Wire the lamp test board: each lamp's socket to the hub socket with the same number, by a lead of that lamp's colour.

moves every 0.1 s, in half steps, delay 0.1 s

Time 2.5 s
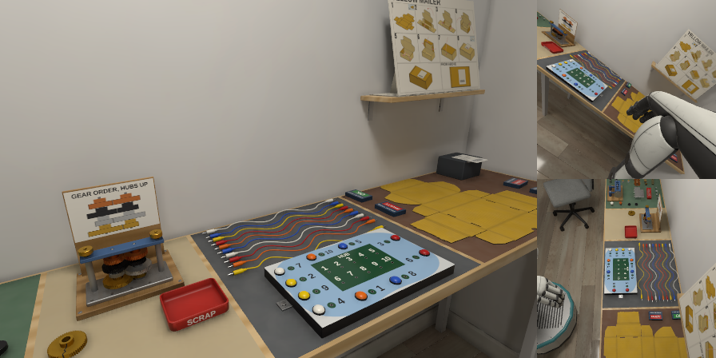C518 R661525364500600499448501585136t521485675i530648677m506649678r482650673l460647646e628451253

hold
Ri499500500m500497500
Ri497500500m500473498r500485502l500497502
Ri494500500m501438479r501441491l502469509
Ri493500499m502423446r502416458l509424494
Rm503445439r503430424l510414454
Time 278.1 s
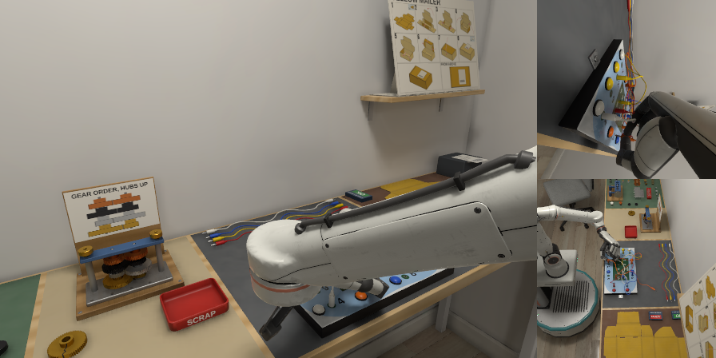C518 R548591379582554518483493598000t525552655i526576657m509562594r486559584l469558576e578510278

R502510501t500504498i501496498r500500499l501500500
R503510499t500503499i501497499r500500499
Rr500500499l501500500
Ri500496498
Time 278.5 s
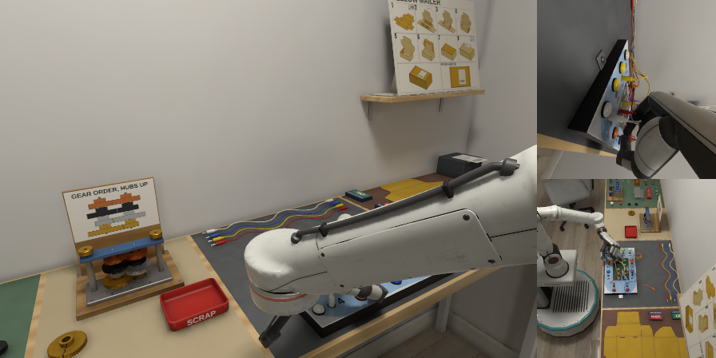C518 R548593379582554518483493598000t525552655i527577657m509562594r486559583l469558576e577510279

Rt500504499m500501499
Rt500505498i500495497m500501497r500501498l500501499
Rt500503499i500497499m500501498
Rm501500500r500500499l501500500
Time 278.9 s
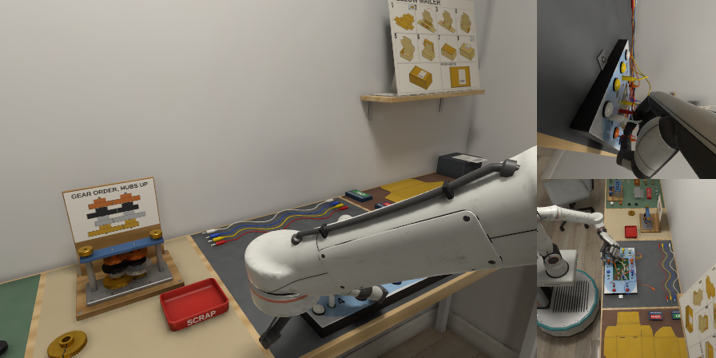C518 R548593379582554518483493598000t524553655i526577657m509563593r486560583l470558575e577510279

Rm500499502r500499501l501499501
Ri501496498r500499502
Rt501504498m500500502l500499501
R501500498504500502500t501506497i501493496m500501500r499500500
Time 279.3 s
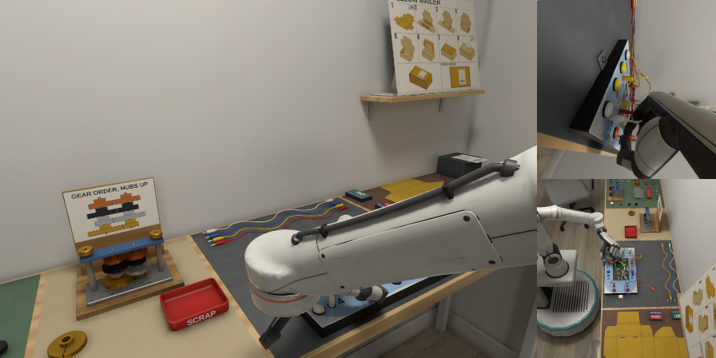C518 R548593379582554518483493598000t524553655i526577657m509562594r486559584l470558576e577510279

R499502497509500505500t501508497i501492496m500501498r499501498l500501498
R499506497t501509496i502491495m500501497r500501497
R501510498t501510495i502490494m500501497r500501497l501501497
R502512501t502512494i503488493r500501498l500501498
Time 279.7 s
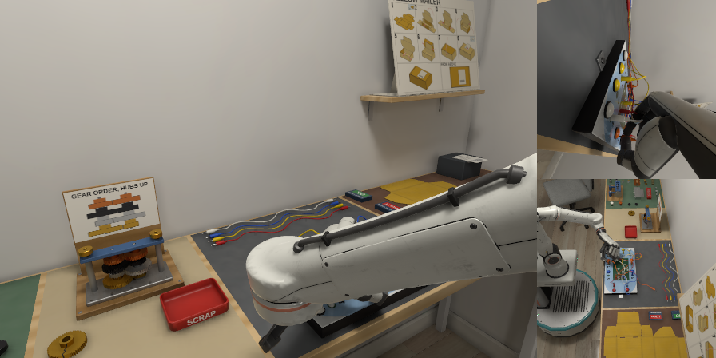C518 R548594379581555520484488598000t524553655i526577657m509563592r486560582l469558574e578510279

R502510501t502513494i502487493m500500498r500501498
R501508498t503514493i503485491
Rt503516492i503484490
hold
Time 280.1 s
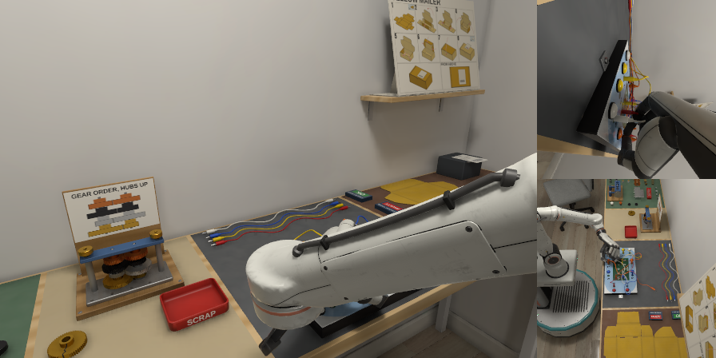C518 R548595379581555520484488598000t523554654i527577658m509564589r486561580l468559572e577510279

hold
hold
R500500500500500500500t504514493i503486491m500500501r500500501l501500501
Rt503506496i502494495m500497505r500499502l500500503
R500498500t502498499i500504498m500500508r500497509l502496507
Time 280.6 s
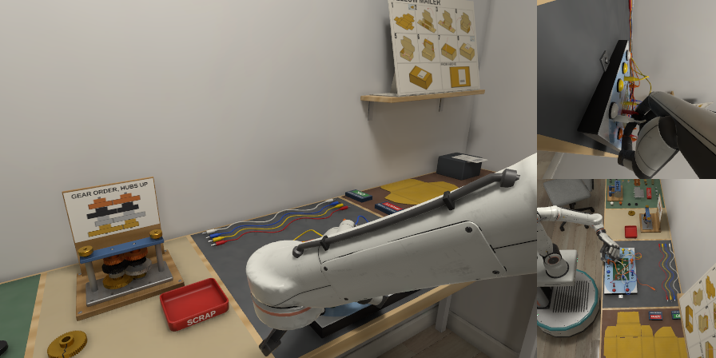C518 R548595379581555520484488598000t523554654i526577657m509564589r486561580l468559572e577510279

R502496501t502495500i499508499m500499509r500497512l502495508
R504490500t501494501i498508500m500500506l501497508
R507484499499500502500t500496501m499500503r500500506l500500505
R509482500i500501501m499500503l500500502
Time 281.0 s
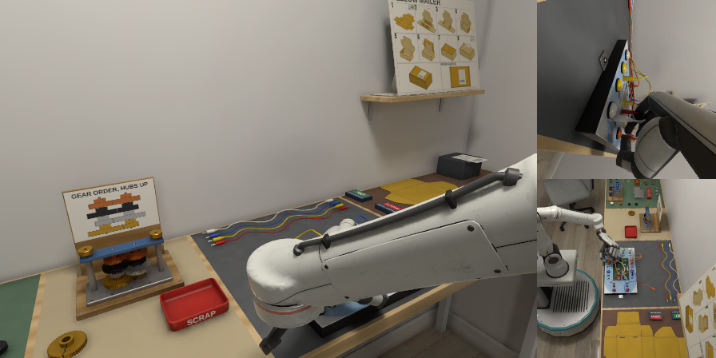C518 R549594379581555520484488598002t524550654i525584656m509562599r486557591l470555582e578510279

R508484502501500503500i500499500m500500503r500500501l501500502
R504490500t500501500m500500503
Rm500500503
Rm500500503
